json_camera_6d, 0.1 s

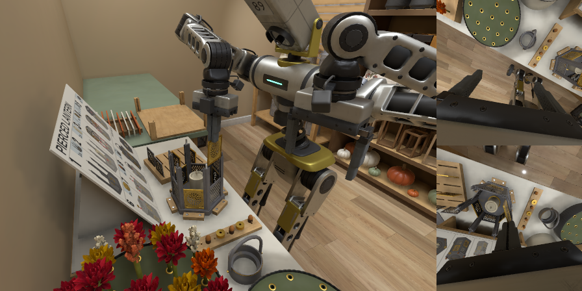R -14 -23 647, -5 91 42, 83 27 -48, 2. L 187 24 443, 0 88 48, -67 -35 66, 110. Base. Camera 546, 0 -88 -48
{"right": {"position": [-0.014, -0.023, 0.647], "rotation": [0.548, -0.329, 0.769, 0.835, 0.269, -0.480], "gripper": 0.002}, "left": {"position": [0.187, 0.024, 0.443], "rotation": [-0.745, 0.319, -0.586, -0.667, -0.355, 0.655], "gripper": 0.110}, "base": [0.000, 0.000, 0.000]}

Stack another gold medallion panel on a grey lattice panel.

{"right": {"position": [-0.013, -0.019, 0.650], "rotation": [0.549, -0.342, 0.763, 0.835, 0.270, -0.479], "gripper": 0.000}, "left": {"position": [0.188, 0.024, 0.443], "rotation": [-0.745, 0.319, -0.586, -0.667, -0.355, 0.655], "gripper": 0.110}, "base": [0.000, 0.000, 0.000]}
